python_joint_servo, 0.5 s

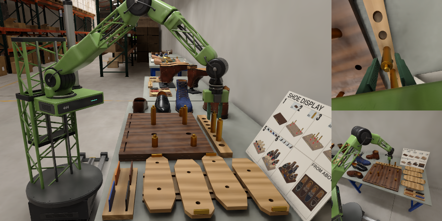R joints -10 51 82 0 47 -117, 978 168 90, 0 0 -100, 80 60 0, 40. Torso joints 595. Base. Camera 1383 -893 467, -51 81 -29, 84 54 1
arm.servo_j([-0.180, 0.891, 1.433, 0.005, 0.817, -2.039])
arm.gripper.move(0.040)
torso.move(0.595)
base.move(0.000, 0.000, 0.000)

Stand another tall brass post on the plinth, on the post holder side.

arm.servo_j([-0.180, 0.891, 1.434, 0.005, 0.815, -2.039])
arm.gripper.move(0.016)
